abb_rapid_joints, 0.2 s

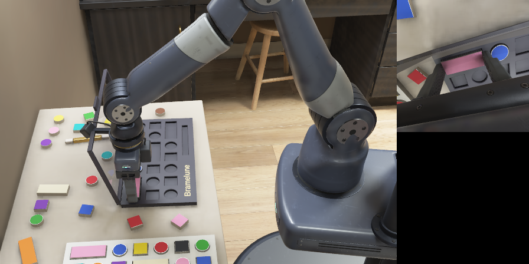R joints -16 37 90 -1 53 6, 492 121 26, 0 -1 -100, 17 -99 1, 66. Torso joints 409. Base. Camera 252 829 781, 10 -76 -64, -99 -13 -1
MoveAbsJ [-15.8,36.9,89.5,-0.6,53.5,6.4], vmax, fine, tool0;
g_MoveTo 66.3;
Set_torso [409.3];
Set_base [0.0,0.0,0.0];

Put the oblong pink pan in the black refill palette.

MoveAbsJ [-15.8,37.3,89.7,-0.6,53.0,6.9], vmax, fine, tool0;
g_MoveTo 81.3;
